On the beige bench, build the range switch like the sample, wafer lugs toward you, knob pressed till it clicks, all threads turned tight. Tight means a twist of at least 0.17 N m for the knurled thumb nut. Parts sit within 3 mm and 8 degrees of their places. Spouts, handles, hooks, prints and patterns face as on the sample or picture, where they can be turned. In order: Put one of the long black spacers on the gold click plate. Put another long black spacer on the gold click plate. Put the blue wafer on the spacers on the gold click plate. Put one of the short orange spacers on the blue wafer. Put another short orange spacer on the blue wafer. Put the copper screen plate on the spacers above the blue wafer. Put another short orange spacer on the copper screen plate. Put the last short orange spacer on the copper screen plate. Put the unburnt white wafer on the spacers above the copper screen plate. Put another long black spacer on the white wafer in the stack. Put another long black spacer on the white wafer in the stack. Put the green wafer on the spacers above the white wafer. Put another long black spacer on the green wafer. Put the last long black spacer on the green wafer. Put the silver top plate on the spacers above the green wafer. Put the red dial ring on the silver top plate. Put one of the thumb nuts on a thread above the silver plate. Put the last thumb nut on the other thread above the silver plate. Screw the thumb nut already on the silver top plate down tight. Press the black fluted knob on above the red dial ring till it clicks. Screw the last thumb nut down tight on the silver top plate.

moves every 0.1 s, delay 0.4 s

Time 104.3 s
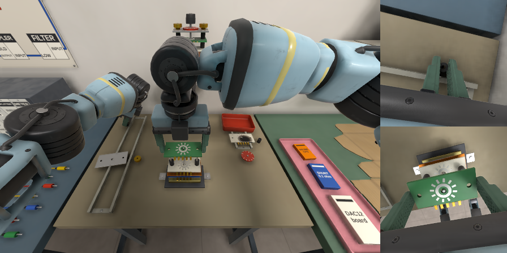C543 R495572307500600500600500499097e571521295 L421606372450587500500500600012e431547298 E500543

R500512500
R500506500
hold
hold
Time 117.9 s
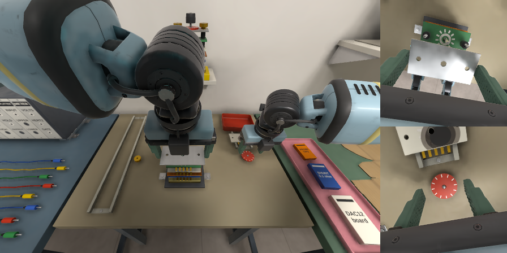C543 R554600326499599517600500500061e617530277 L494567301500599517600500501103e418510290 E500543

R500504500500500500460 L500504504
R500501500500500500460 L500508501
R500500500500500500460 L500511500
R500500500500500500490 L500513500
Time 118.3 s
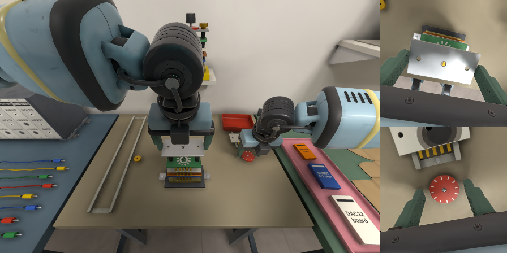C543 R554604326500599517600500499061e617532277 L494567306500598517600500500103e418511290 E500543

R500500500500500500490 L500514500
R500500500500500500490 L500514500
L500513500
L500510500
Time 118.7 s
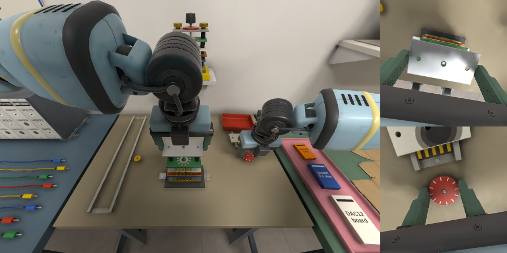C543 R554605326500599517600500499046e617533278 L494571308500598518600500500103e418513291 E500543

hold
L500501500
hold
L500500500
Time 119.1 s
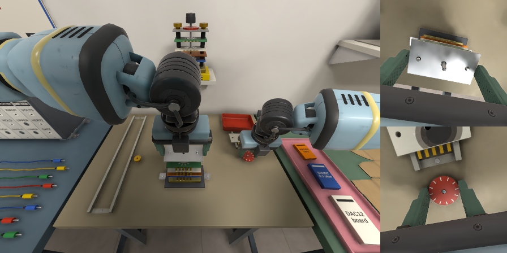C543 R554605326500599517600500499046e617533278 L494576308500598518600500500103e418515292 E500543

L500500500500500500510
hold
hold
hold
R500499500 L500499500
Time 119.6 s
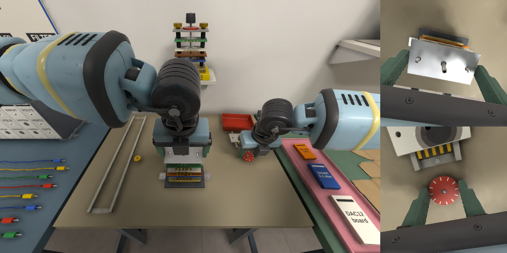C543 R554605326500599517600500499046e617533278 L494578308500598518600500500103e418516292 E500543

R500493500 L500495499
R498485499500499500500 L499489497499501500500
R489475493500493500500e498486499 L492482493499508500500
R479469487500486500500e496481500 L484480490498517500500
R468466480500478499500 L474491489497526501500
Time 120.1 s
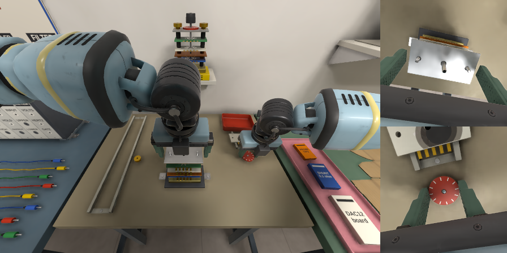C543 R554604326500599517600500499046e617532278 L494577307500598518600500500110e418516292 E500543

R462467476500474499500 L469505491497531502500
R460469474499472500500 L467514493497534502500
R459469474499472501500 L467516497496535502500e465518489
R459469474499472501500 L466518503496535502500e468519488
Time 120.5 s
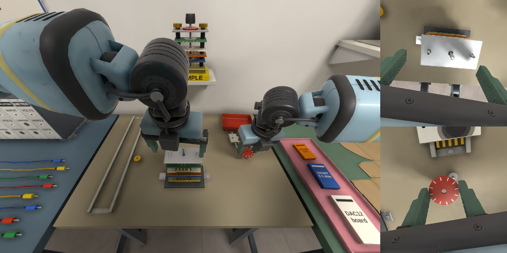C543 R545592321497598517598500518046e614526278 L488571304503599515597500477110e410515289 E500543

R459469474500472500500 L466520510497534503460e472520489
R458469475500472500500 L467523520498533503460e478520491
R457471478499474500500 L468525528499533503460e484519493
R457480489499480500500 L468526532499533503460e488517495
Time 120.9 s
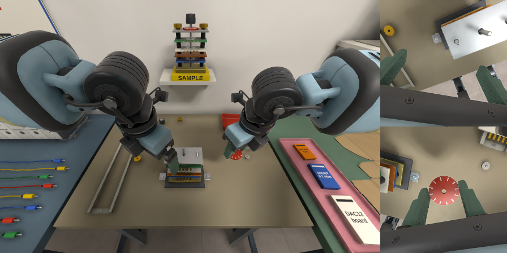C543 R528579310490598514582500557046e607519282 L474577302506600507574500432110e395523285 E500543

R459490500500487500500 L469526533499531504462
R469498506500493501500 L472526530499527503500
R481502507 L478526524499523502500
R492501505 L488520514500514502500
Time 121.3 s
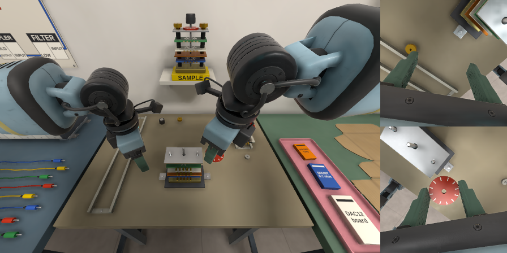C543 R512568301486599510558500581046e598514285 L461586311504600502539500408070e389529282 E500543

R498500502500500500500 L495515505501506501500
L499508500
hold
hold
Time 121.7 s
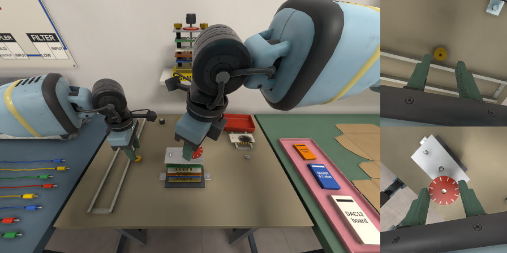C543 R501567304485599509551500586046e585513290 L451597323501600499503499400039e386536281 E500543

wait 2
R498500501 L501503500
R494501503 L501507500
R490501506 L501513500
R487501508 L500516500
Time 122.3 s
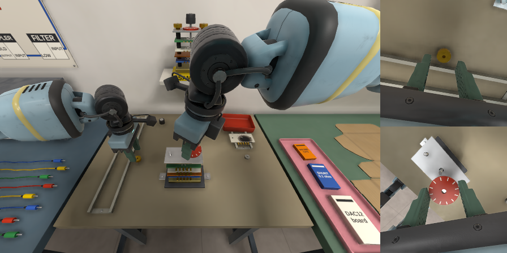C543 R501567304485599509551500586046e585513290 L450600323500600500500500400039e386538281 E500543

R489501507e488498502 L500514500
R492502504 L500509500500500500461
R496504502
R499508500
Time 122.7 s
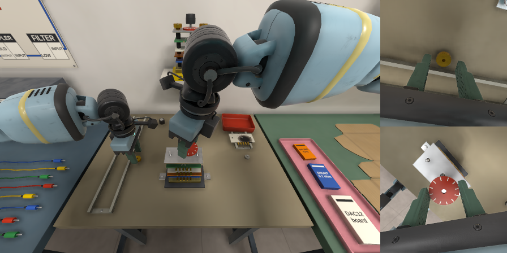C543 R497567306485599508551500586046e581514291 L450605323500600500500500400039e386540282 E500543

R501510500 L500501500
R501511500
R500512500
R499512500
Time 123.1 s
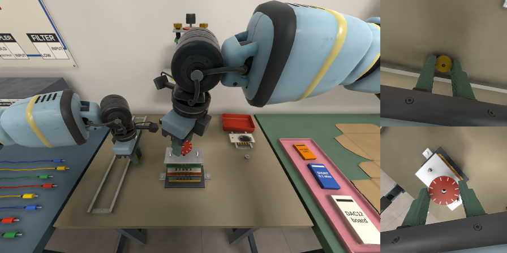C543 R495568307485599509551500586046e579513292 L450607323500600500500500400024e386541282 E500543

R500511500
R500510500
R500506500
hold
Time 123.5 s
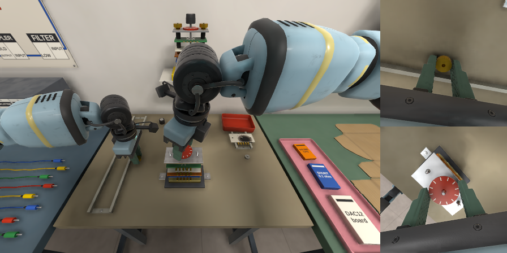C543 R495574307485599509551500586046e579516293 L450607323500600500500500400024e386541282 E500543

hold
R500501500500500500511
hold
hold
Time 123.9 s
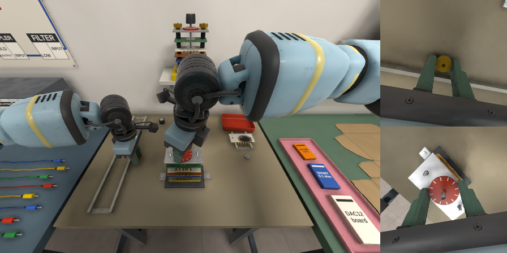C543 R495576307485599509551500586046e579518293 L450607323500600500500500400024e386541282 E500543

hold
R500499500
R502495499
R505488498
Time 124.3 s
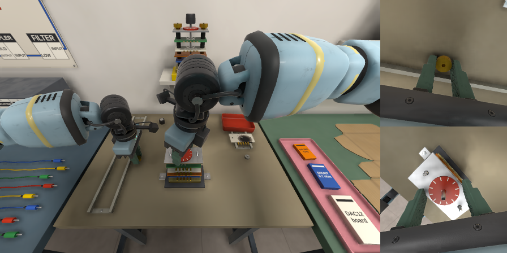C543 R495577307485599509551500586057e579518293 L450607323500600500500500400024e386541282 E500543

R510477498501501501500
R515470503501502502482
R514476520503505504500e517491492
R511489538504508506500e512499496 L500500500
R505504548505509507500 L500495500
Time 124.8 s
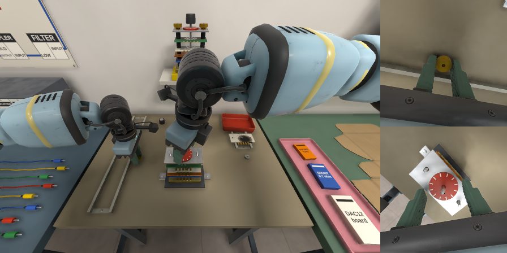C543 R497571307485598509551500586057e581515292 L450607323500600500500500400024e386541282 E500543

R501515551506508507500 L501488499
R499520551506508507500 L506477497500498500500
R498522549506509507500 L512468492500495500500e504482502
R498527545508510507500 L521464487500492500500e511479506
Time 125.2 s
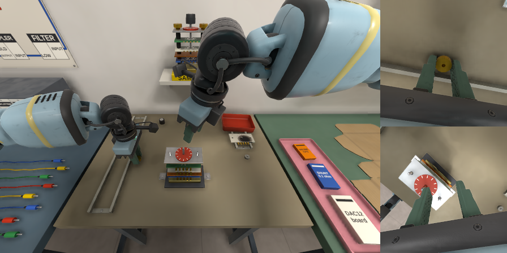C543 R502566320478596516559500580039e587515290 L450607323500600500500500400024e386541282 E500543

R498533540509511508500 L528464482499490500500e514479507
R498538532510512509500 L531464480499489500500
R498541525511512509500 L531464480500489500500
R495542524511512508500e497525504 L531464479500489500500
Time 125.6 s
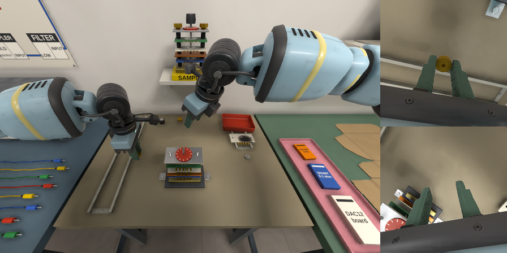C543 R501573339472592526568500573039e586521292 L454596321500600500505500400024e387537282 E500543

R491540526510511508500e488526506 L531465480500489500500
R486530530507508506500e479523507 L529471483499490500500
R482520533505505504500 L528478488499492500500
R480510534 L522489495500495500500
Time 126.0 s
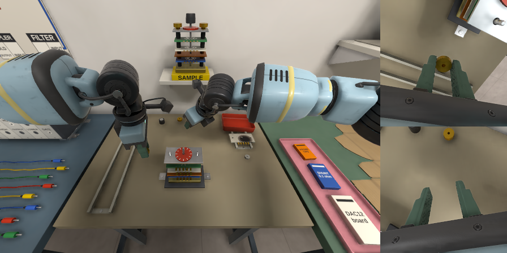C543 R501592354468582546581499558039e586534295 L469579311500600500523500403024e396526286 E500543

R480505531 L514499500
R484501523 L506502502
R489500514 L502502501
R495500507
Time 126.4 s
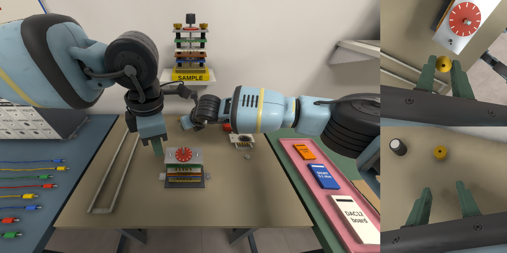C543 R495601366467577555586500551039e579541297 L479570306500600500534500406024e404520288 E500543

R498500502500501500500
R500500500
hold
hold
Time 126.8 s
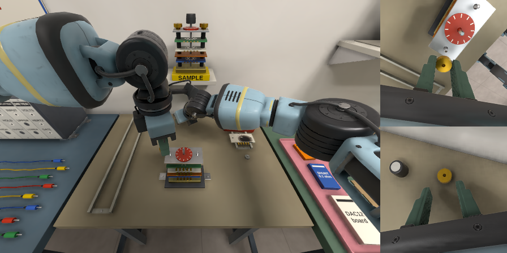C543 R490601375467577555586500551039e567545298 L482570306500600500535500406024e407519290 E500543

hold
R499502504 L503500501
R497504508 L506500502
R494507512 L507501503
R493507515 L506502503
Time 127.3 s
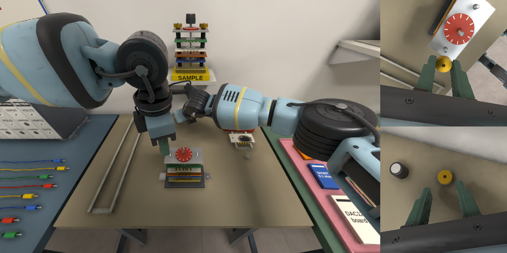C543 R489601375468577556586500550039e566545298 L482570306500600500535500406024e407519290 E500543

R494507513 L504503501
R496505508500500500461 L502505500
R499502504 L500507500
L500508500
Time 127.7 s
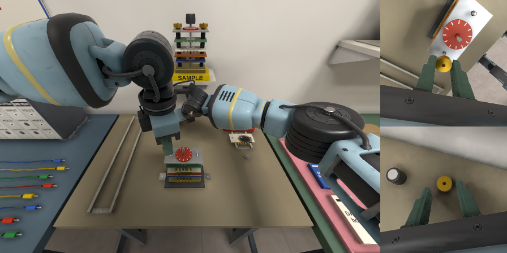C543 R487604380468577555586500550039e560548298 L484571307500600500535500406024e410520291 E500543

L500508500
L500507500
hold
hold
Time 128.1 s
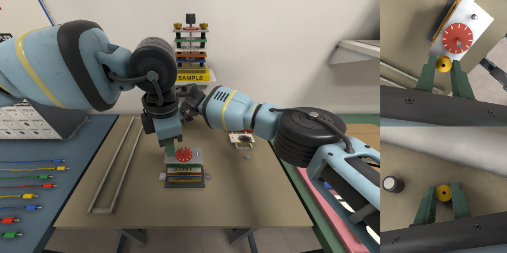C543 R487605382468577555586500550022e557549298 L485573307500600500535500406024e410521291 E500543

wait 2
L500501500500521500506
L500501500500543500500e500504501
L500501500500552500500
L500501500500553500500
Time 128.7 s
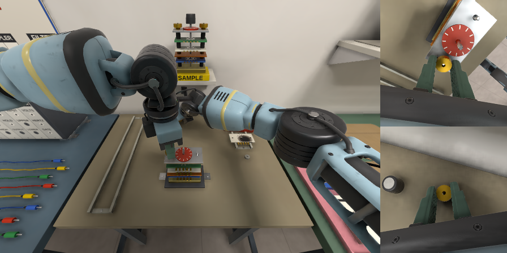C543 R487605382468577556586500550022e557549298 L485575307500600500535500406024e410522292 E500543

L500500500500552499500
L500500500500552499500
L500500500500552500500e500504501
L500500500501552500500
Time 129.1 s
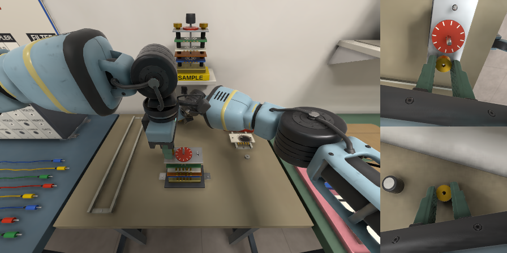C543 R487605382468577556586500550022e557549298 L485575307500600500477500403024e410524292 E500543

L500500500501552500500
L500500501500552500500
L500500501500552500500
L500500501500553499500e501505501
